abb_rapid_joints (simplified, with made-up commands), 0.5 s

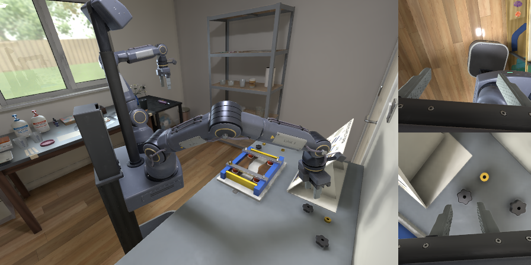R joints 55 44 26 61 -33 57 -3, 501 -612 120, 21 -6 -98, -43 -90 -4, 40. L joints 8 -10 8 93 -19 97 -2, 310 318 415, 0 0 -100, 0 -100 0, 110. Torso joints 574. Base. Camera -112 -847 653, 44 78 -44, 85 -52 -6
T_ROB_R: MoveAbsJ [55.1,43.8,26.1,60.5,-33.0,57.0,-2.9], v10, fine, tool0;
T_ROB_R: g_MoveTo 40.2;
T_ROB_L: MoveAbsJ [7.7,-10.4,7.9,93.1,-18.7,96.9,-2.2], v10, fine, tool0;
T_ROB_L: g_MoveTo 110.0;
Set_torso [574.4];
Set_base [0.0,0.0,0.0];

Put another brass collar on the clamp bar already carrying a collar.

T_ROB_R: MoveAbsJ [55.3,61.1,27.2,36.6,-33.4,59.2,-22.1], v300, fine, tool0;
